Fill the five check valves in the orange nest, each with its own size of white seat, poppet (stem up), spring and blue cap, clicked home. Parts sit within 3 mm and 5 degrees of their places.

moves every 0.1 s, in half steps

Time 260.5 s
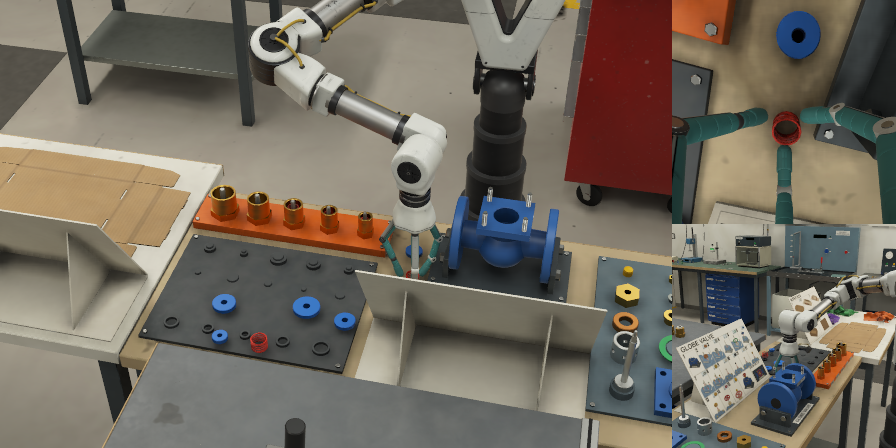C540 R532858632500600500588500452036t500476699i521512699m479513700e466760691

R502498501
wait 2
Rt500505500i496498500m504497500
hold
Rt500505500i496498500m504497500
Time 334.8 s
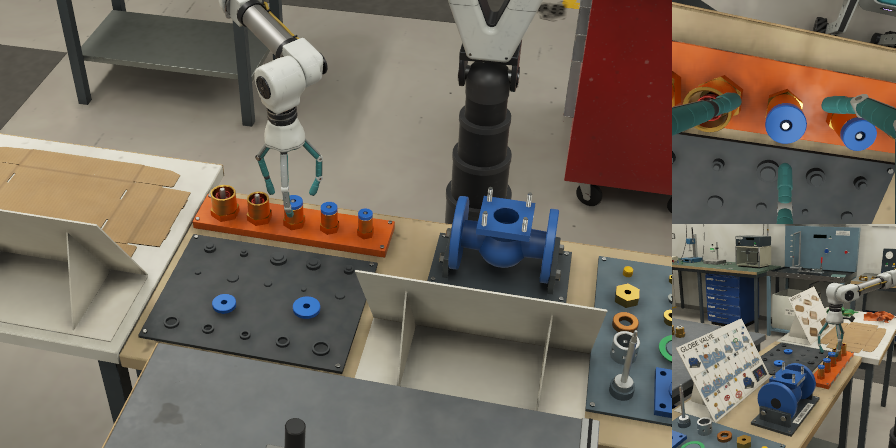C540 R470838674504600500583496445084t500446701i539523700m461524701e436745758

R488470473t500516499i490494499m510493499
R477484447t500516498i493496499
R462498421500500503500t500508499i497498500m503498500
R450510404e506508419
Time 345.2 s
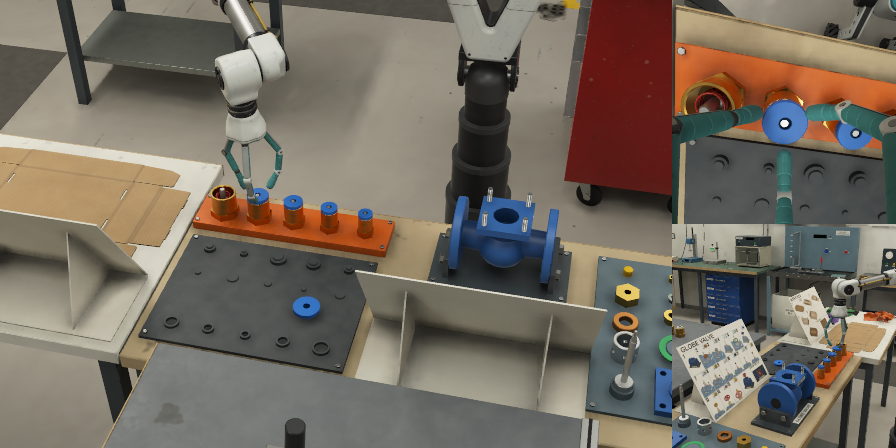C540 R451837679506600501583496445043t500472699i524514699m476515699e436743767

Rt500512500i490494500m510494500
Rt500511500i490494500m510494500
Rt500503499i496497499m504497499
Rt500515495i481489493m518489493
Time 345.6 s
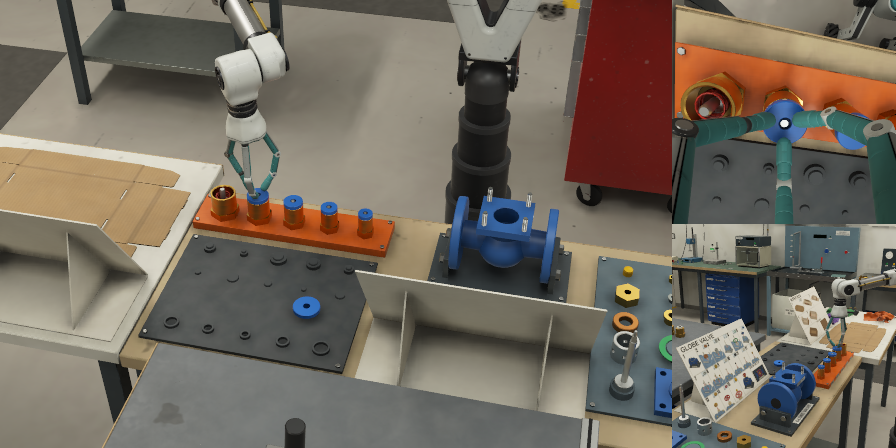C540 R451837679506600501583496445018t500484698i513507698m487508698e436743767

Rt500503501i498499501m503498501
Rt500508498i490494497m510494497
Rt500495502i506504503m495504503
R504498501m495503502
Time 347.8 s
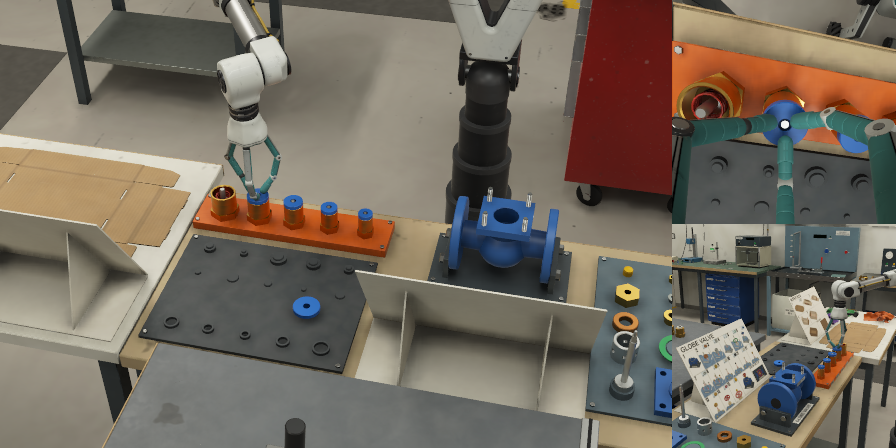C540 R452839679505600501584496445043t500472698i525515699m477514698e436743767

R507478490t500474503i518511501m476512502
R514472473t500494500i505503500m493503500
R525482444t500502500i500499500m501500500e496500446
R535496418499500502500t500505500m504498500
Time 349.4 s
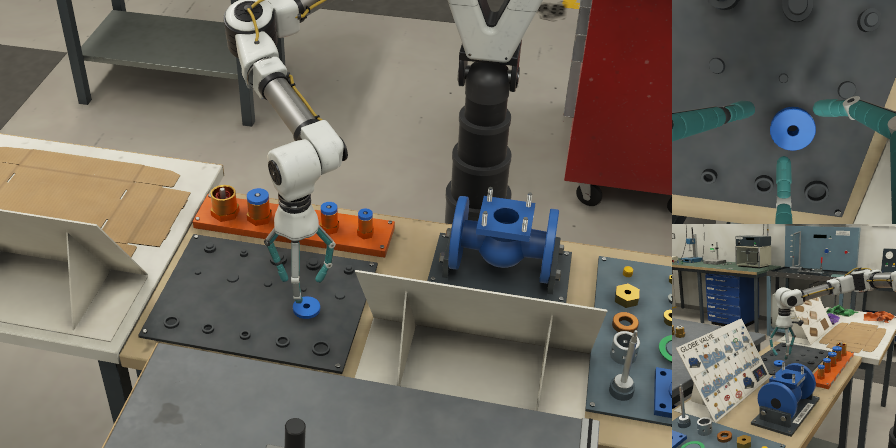C540 R477847614501600500583499445064t500462699i534519699m467519699e455753701

R515504471
R507500488499500502500
hold
hold
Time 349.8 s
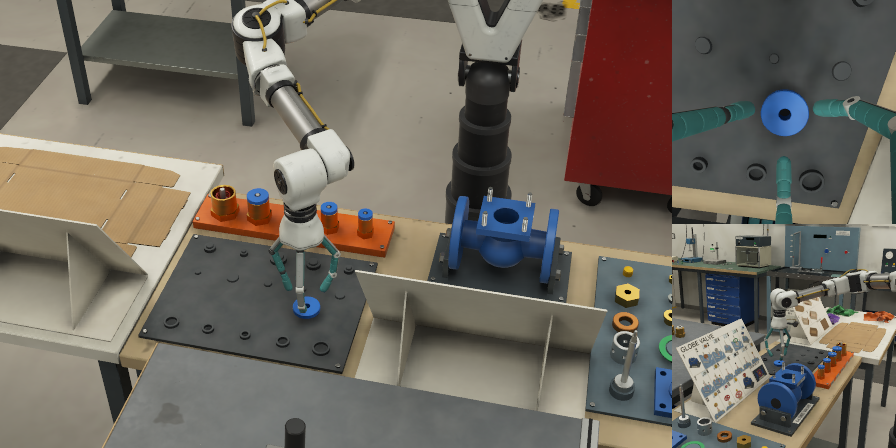C540 R479848610500600500583500444064t500462699i534519699m467519699e458754698

hold
R502516504
R501534506
R501544506
R502540504
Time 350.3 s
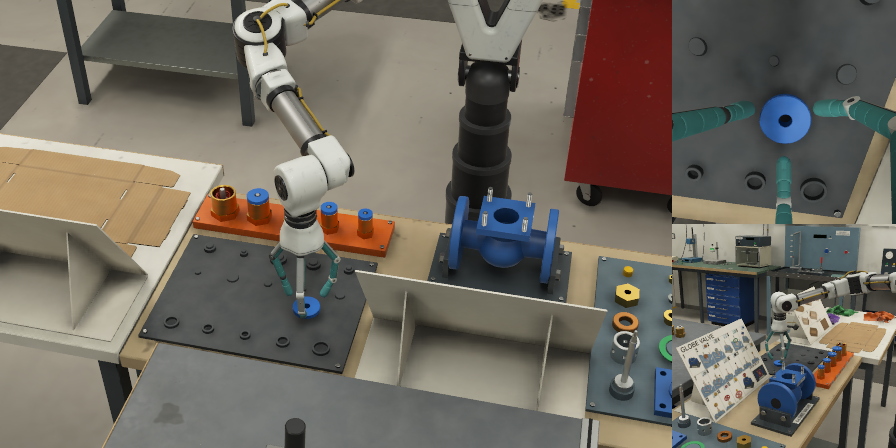C540 R479852610500600500583500444064t500462699i534519699m467519699e459757698

R503528502
R503520502
hold
R502502501
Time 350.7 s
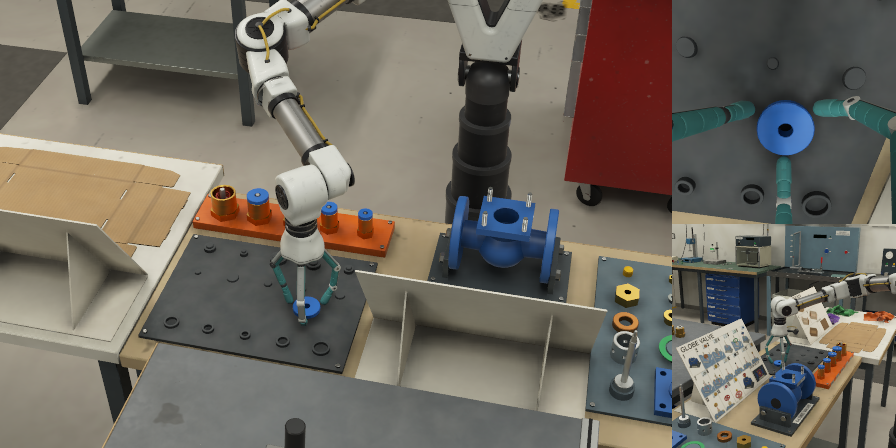C540 R479857610500600500583500444064t500462699i534519699m467519699e460759698

hold
hold
Rt500505500i495498500m505497500
Rt500511500i490495500m509495500
Rt500501500i498499500m501499500
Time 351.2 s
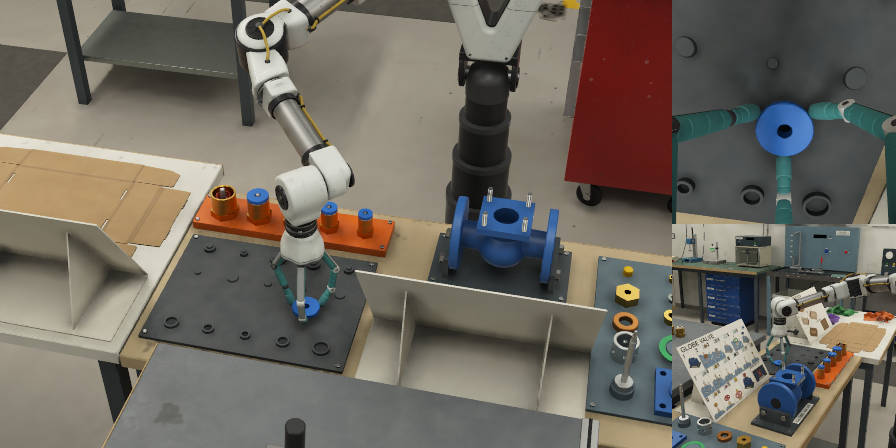C540 R479857610500600500583500444051t500469700i528516700m472516699e460759697

Rt500507499i490494498m510495498
Rt500517495i477487493m523487493
Rt500528491i466481487m534481487
R503494502i466481487m534480487
R503486502t500524493
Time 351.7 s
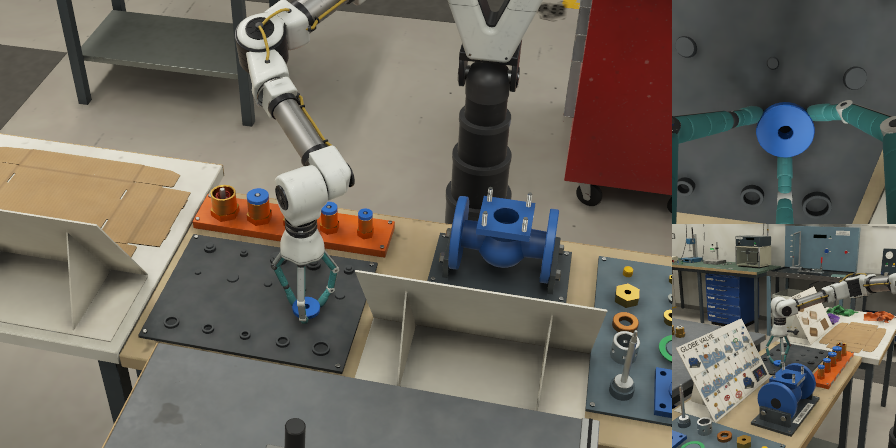C540 R479857610500600500583500444047t500472698i526516699m473517699e460759698

R500476507
R493468515e485480513
R480464535
R468462558
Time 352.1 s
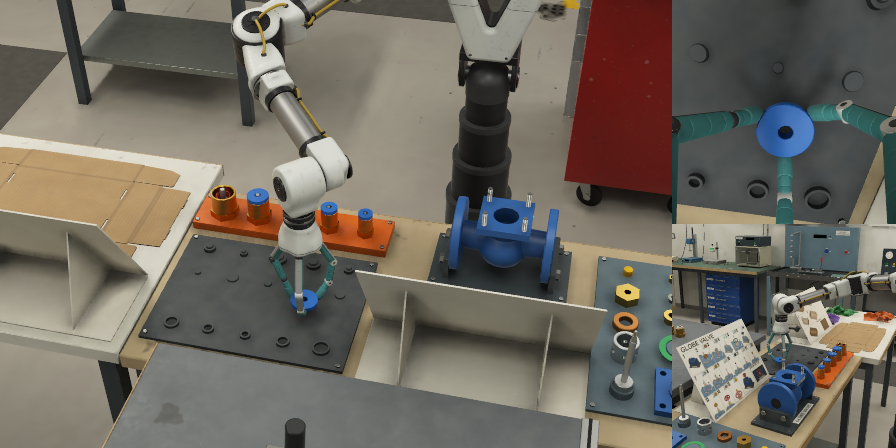C540 R477853613500600500583500445047t500472698i526516699m473517699e457756700

R452464582
R443466597
R438468607i465481486
R436468610
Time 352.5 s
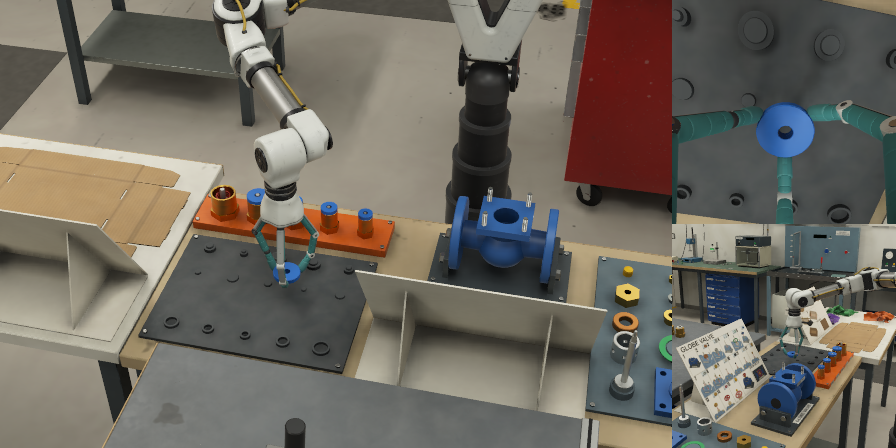C540 R467847628500600499583500444047t500472698i526516699m473516699e446752716

R436468610
R435470611m535479486
R438470611
R438470611
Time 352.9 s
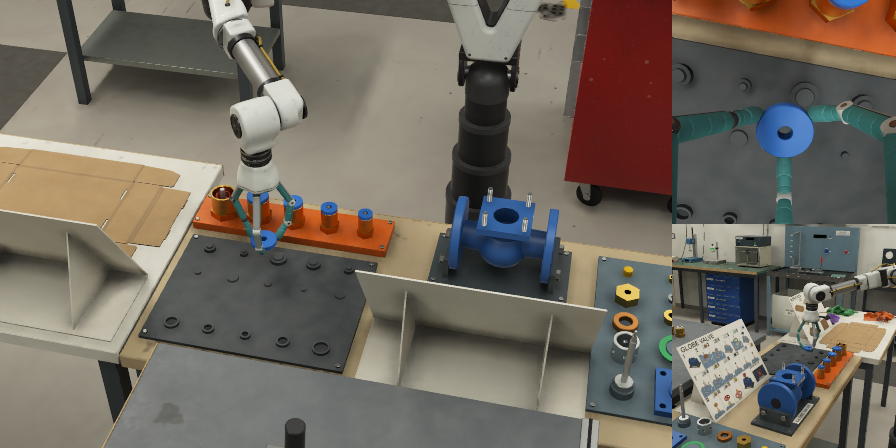C540 R455842647500600499583500444047t500471698i526516699m473516699e438748736

R436468610
R436468610
R437470608
R441472603
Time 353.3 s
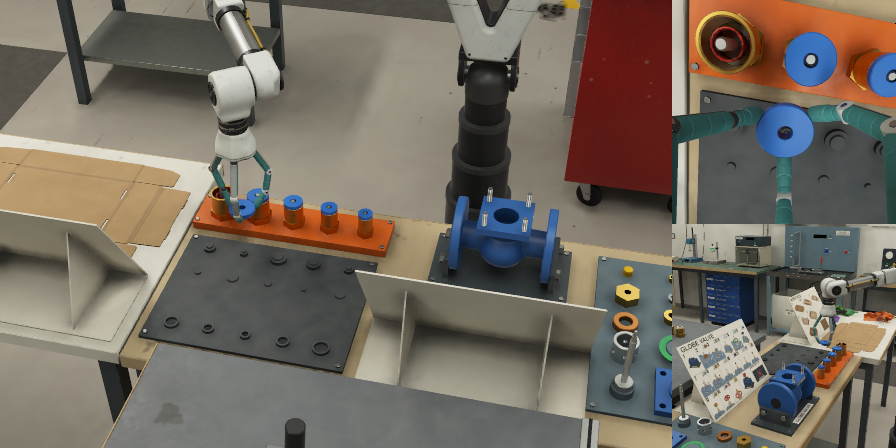C540 R443837666500600499583499444047t500471698i526516699m473516699e436744757

R447476593
R455482579
R467492560t500523494i466481487m535480487
R478502541
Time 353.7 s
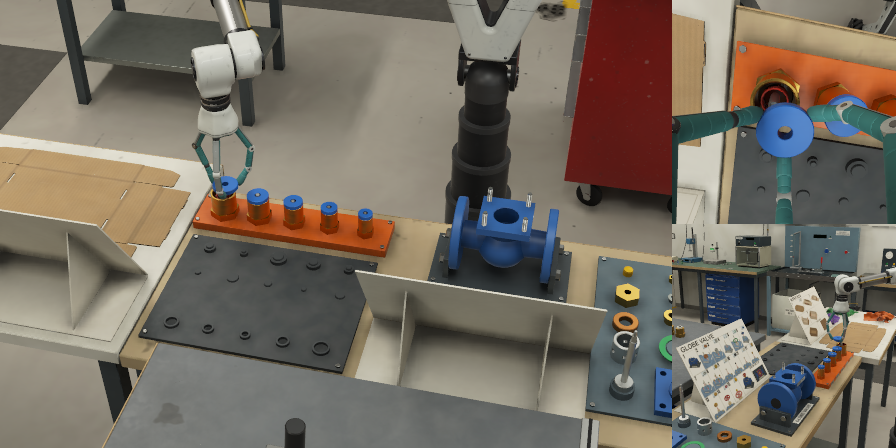C540 R434834681500600499583499444047t500471698i526516699m473516699e436741772

R489506524
R496506512m536480486
hold
hold
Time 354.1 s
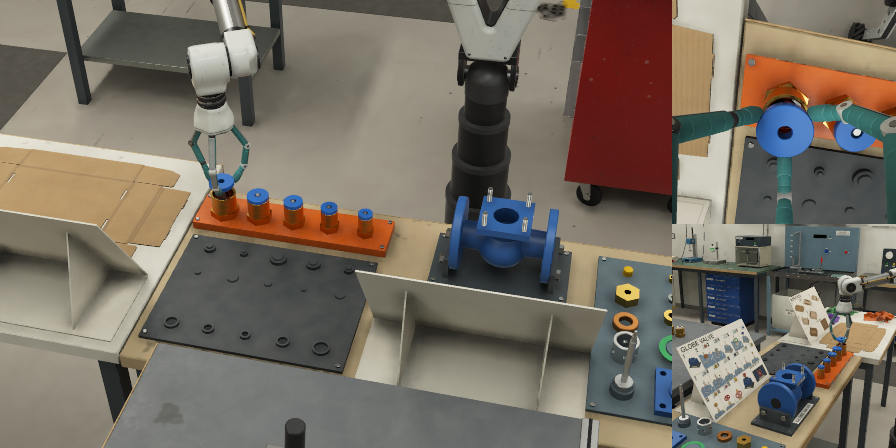C540 R432836684500600500583500444047t500471698i526516699m473516699e437741774

R503496502
hold
R503498502501500498500
R502500501499500494500
R500506503499500492500
R500512503
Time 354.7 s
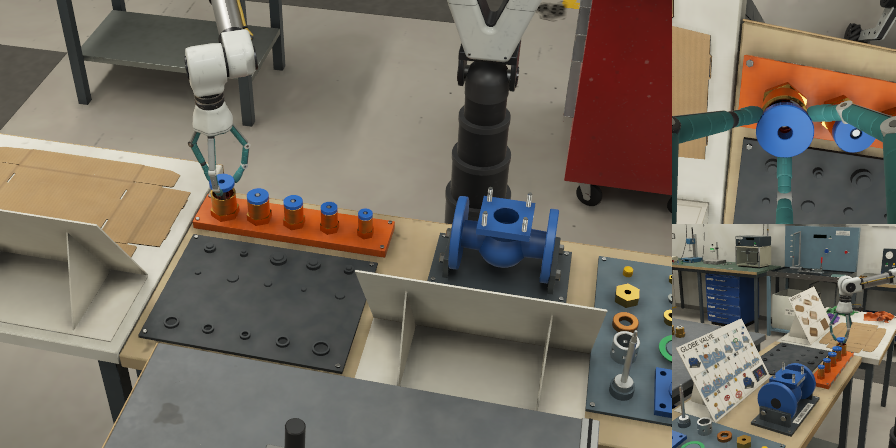C540 R432836684504600500583497444047t500471698i526516699m473516699e437741774

R502514504
R503514500
R503512500
R502510501
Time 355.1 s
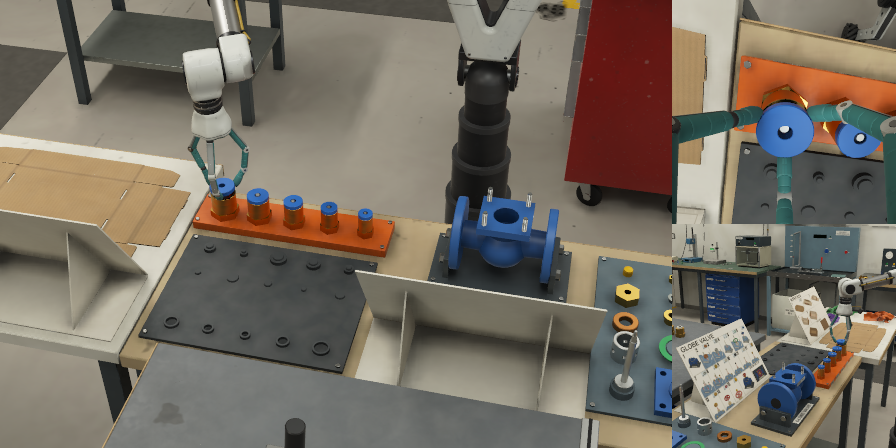C540 R432839684504600500583496444047t500471698i526516699m473516699e437741773

R503506502
hold
hold
hold
R502500501t500527492i460479483m542477482
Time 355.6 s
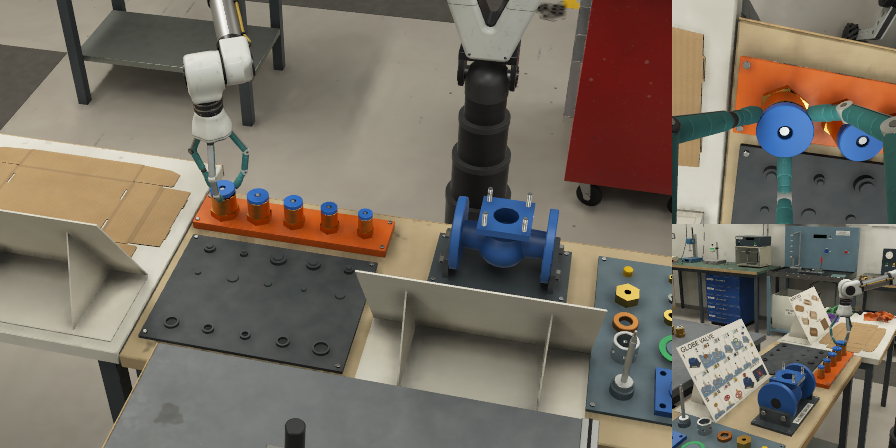C540 R432840684504600500583496444047t500471698i526516699m473516699e437741773

R502502501t500532490i454475479m547474478
R502506501t500533489i453475478m548473477
R502506501
hold
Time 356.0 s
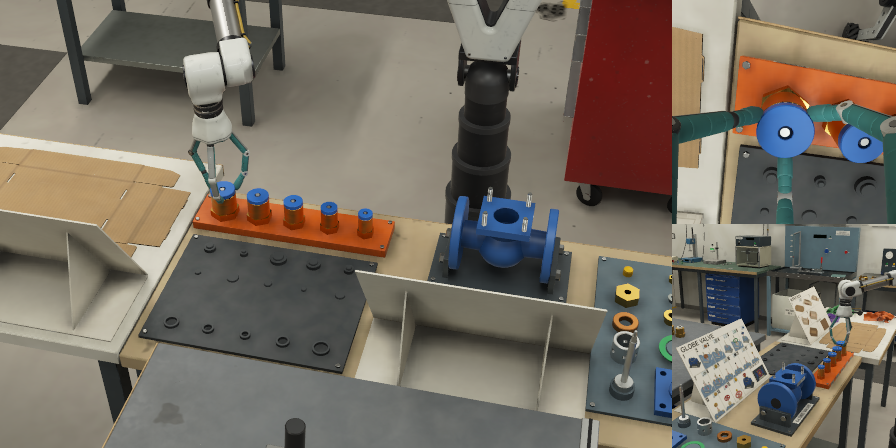C540 R432841684504600499583496444047t500472698i526516699m473517699e437741773

hold
R502500501t500525493i463480485m537479485
R502498501t500508498i487493497m513492497
Rt500499500i501500500m499500500
R502494501t500499500i501501500
R503478502t500499500i501501500m499501500
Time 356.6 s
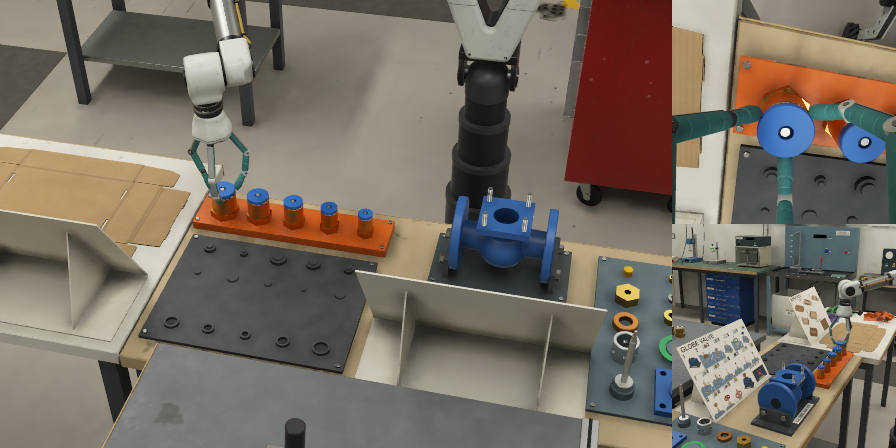C540 R432841684504600500583496444052t500470698i528517699m471518699e437741773

R503462502t500498500i501501500m499501500
R504464501t500497500i502501500m498501500
Rm498501500
Rt500497501i502501500m498500500
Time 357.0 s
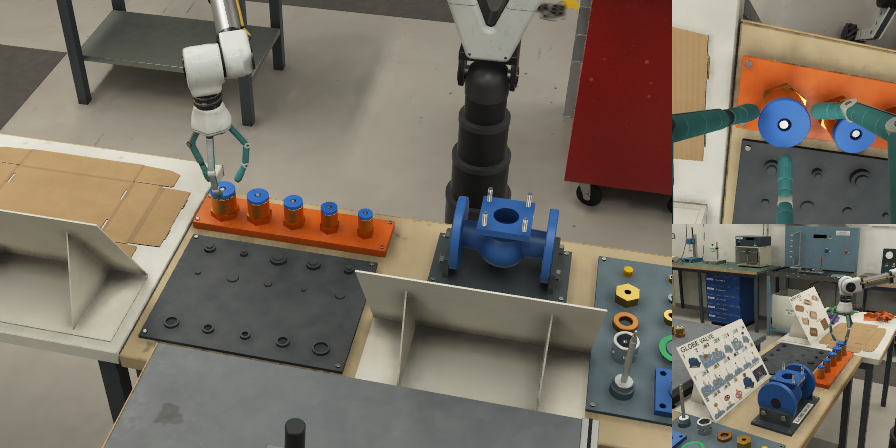C540 R432836684504600500583496444057t500467698i530518699m469519699e437741774

Rt500497501
hold
Rt500502500i498498500m502498500
Rt500508500i493495500m506496500
Rt500511500i490494500m510494500
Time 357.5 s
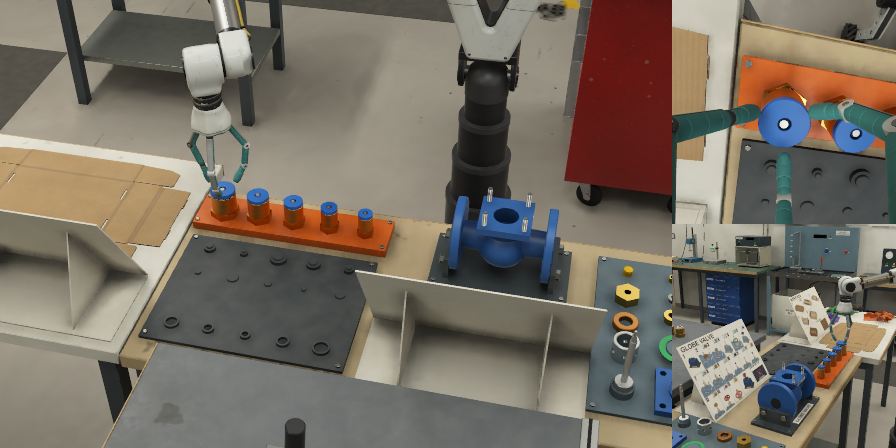C540 R432836684504600500583496444048t500470699i526516699m473516699e437741774

Rt500511500i490494500m510494500
Rt500511500i490494500m509494500
Rt500511500i490494500m509494500
Rt500503500i495497499m505497499
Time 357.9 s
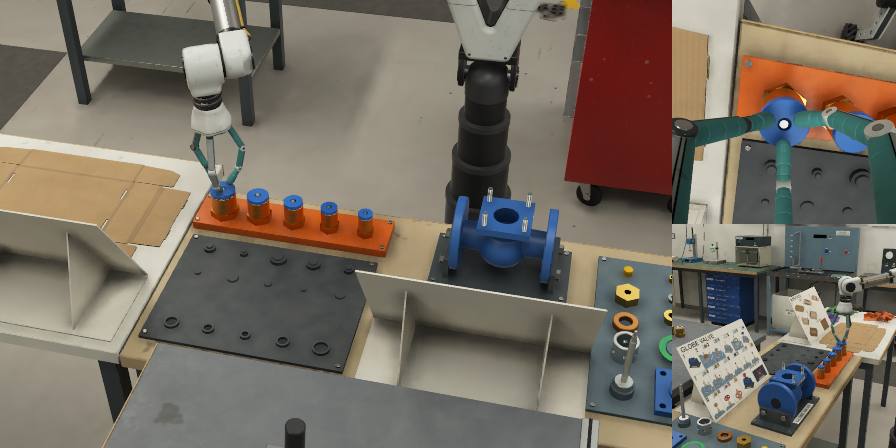C540 R432836684504600500583496444018t500485699i513508699m485508699e437741774

Rt500514495i481489492m520489492
Rt500502501i499499501m502499501
Rt500507498i491495497m508496498
R502498501t500495502i506504503m494504503
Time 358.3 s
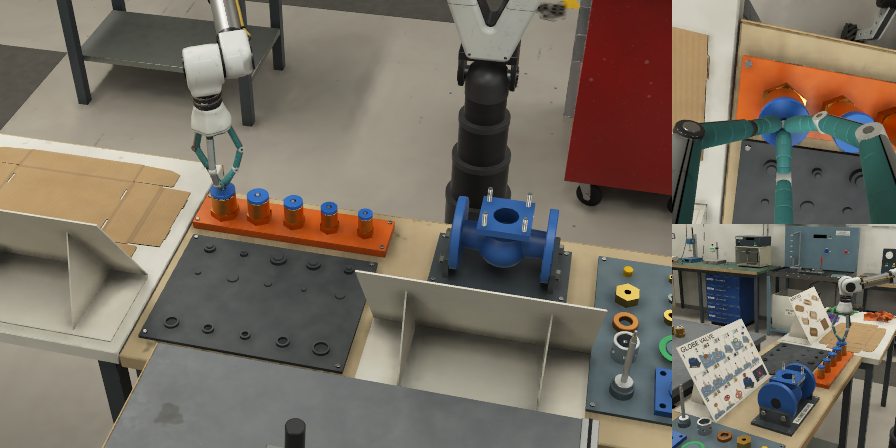C540 R432836684504600500583496444001t500492697i505503697m494503697e437741774

R502506501m495503502
R503516500
R503520500t500499501
R504520501
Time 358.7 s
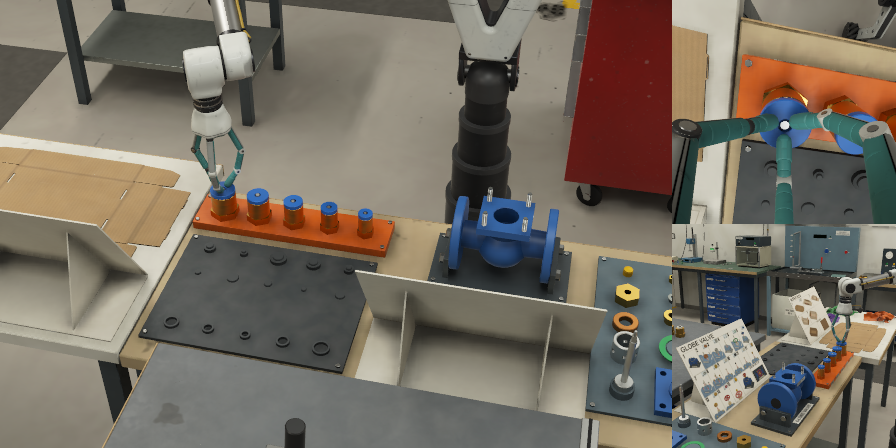C540 R432838684504600499583497444013t500487699i511506699m489507699e437741773

R504526501t500501500i497498499m503498499
R504530501t500505498i491495497m508495497
R503532500t500509497i486492495m513492495
R504534501t500514495i482490492m519488492
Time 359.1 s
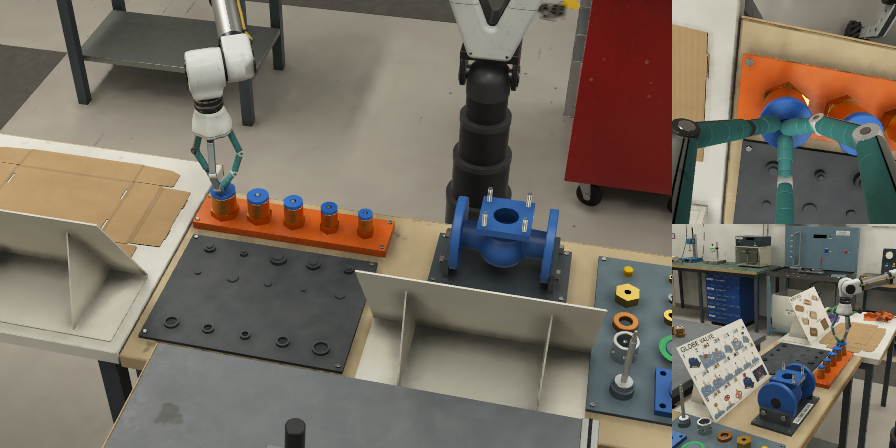C540 R432839684503600499583497444001t500491696i501501695m492506696e437741773

Rt500515495i485491492m521486491
R505530506t500512497m519488493
Rt500508499i492495497m514491496
Rt500503501i499499500m507494499
Rt500499502i502501501m503497501
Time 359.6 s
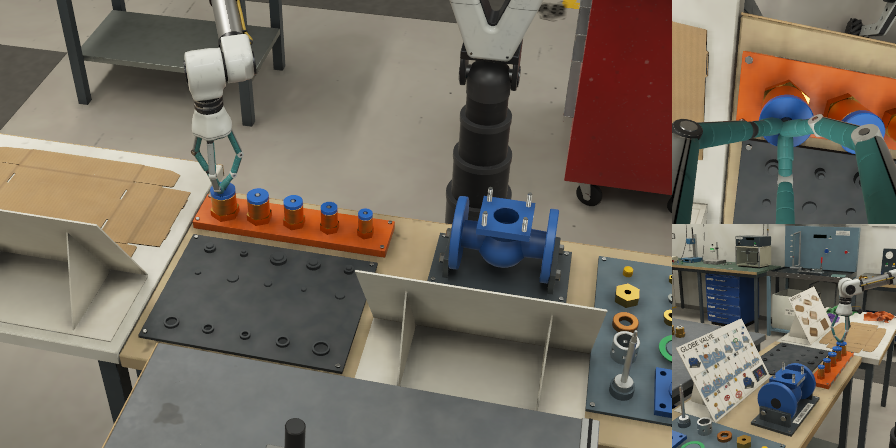C540 R432839683503600498583497444000t500493695i502502695m493505696e437741773

R505528506i503501501
R505518506t500487504i512506503m492503503
R505508506t500467505i531517505m473514505
R505496506t500456505i543524504m459522504
R504484508t500457503i541524502m459523502
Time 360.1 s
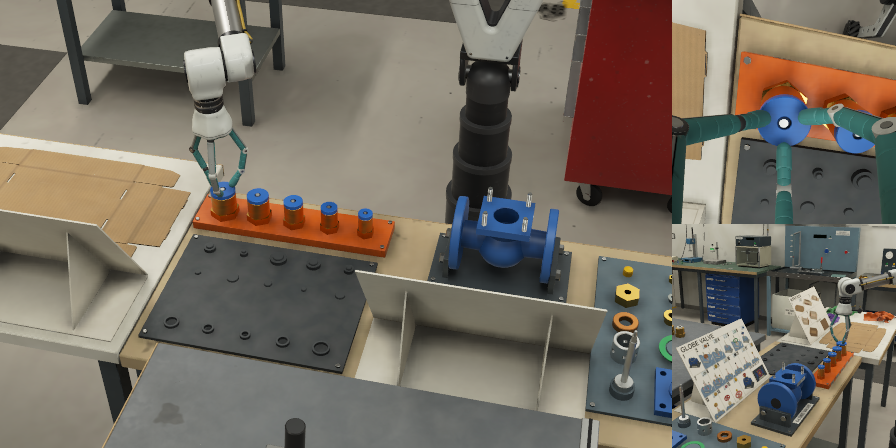C540 R432838684504600499583497445054t500467699i529517700m470517700e437741773

R502472504t500471500i525514499m476514499
R504452501t500492499i506504499m494504499
R512434497t500499500i499499500m501499500
R520422493t500503500i497498500m503498500
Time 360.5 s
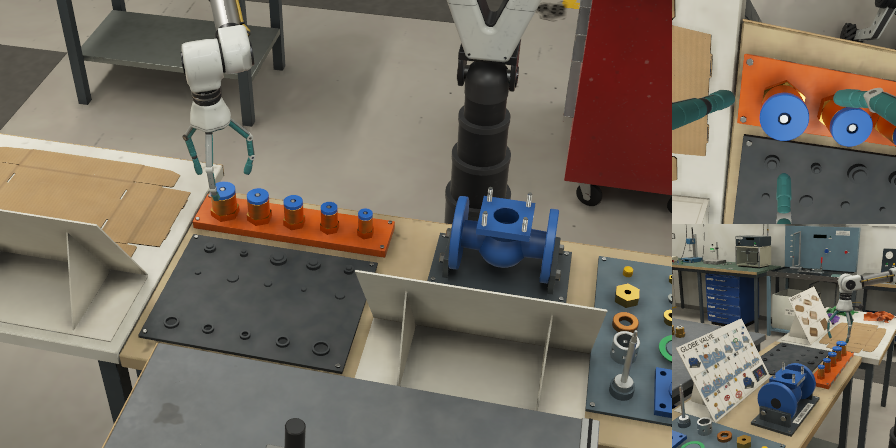C540 R432832684504600499583496444104t500442699i551529699m449529699e437740774

R533410483
R544406476
R556410470
R558416467
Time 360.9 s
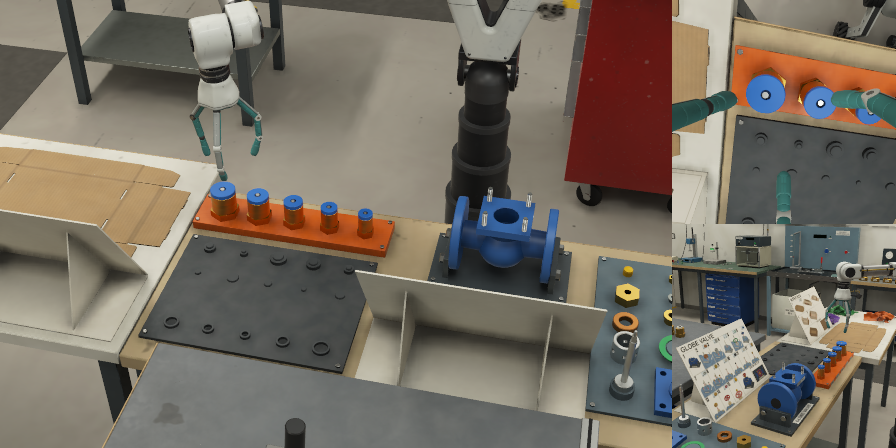C540 R440815679504600499583496444101t500443699i549528699m451528699e436739771

R552434472
R537452478
R523472490
R511486496
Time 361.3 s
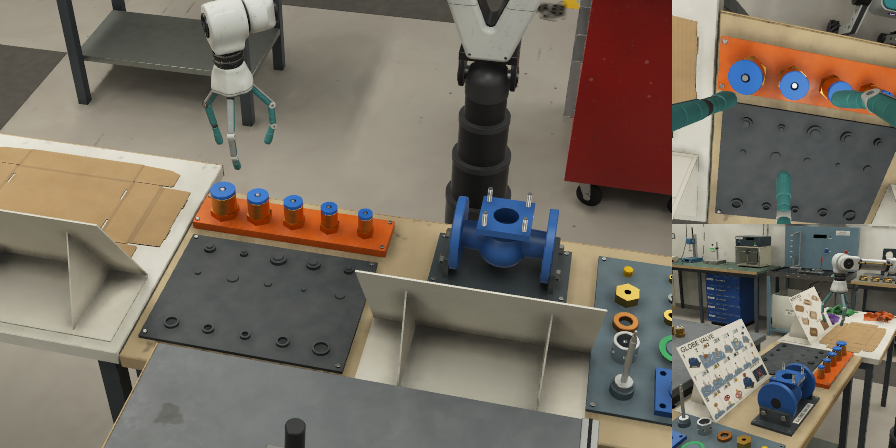C540 R446807676504600499583496444100t500443699i549528699m451528699e436739768

hold
hold
hold
hold
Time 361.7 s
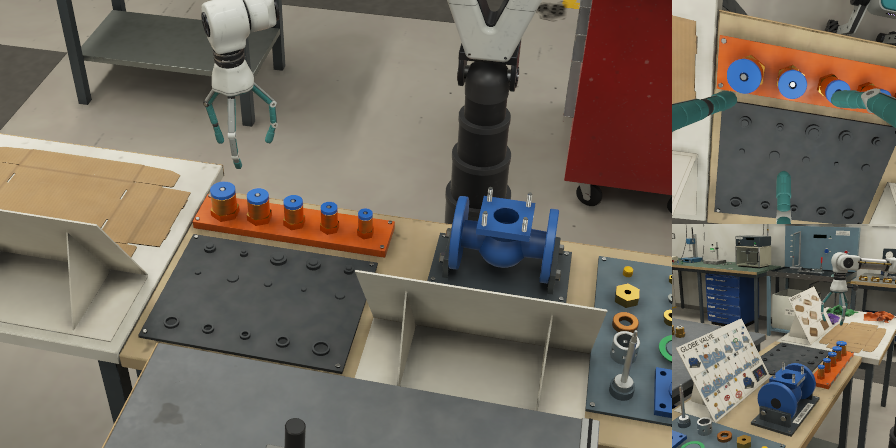C540 R446807675504600500583496444100t500443699i549528699m451528699e436739767

hold
hold
hold
hold
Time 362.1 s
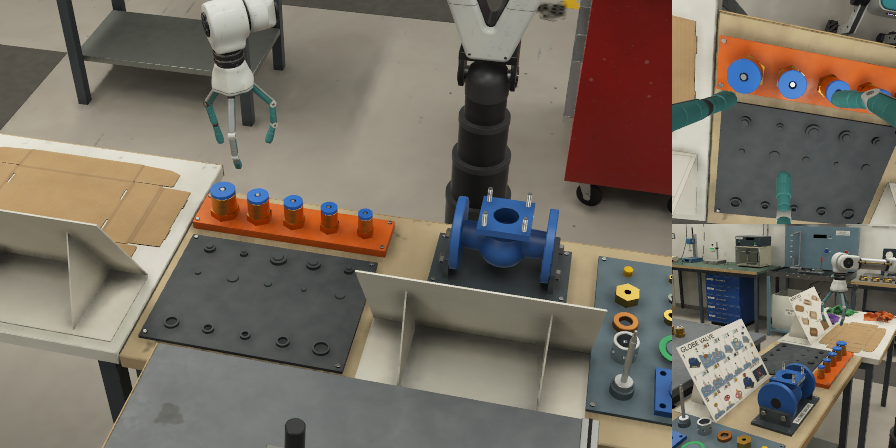C540 R446807675504600500583496444100t500443699i549528699m451528699e436739767

done
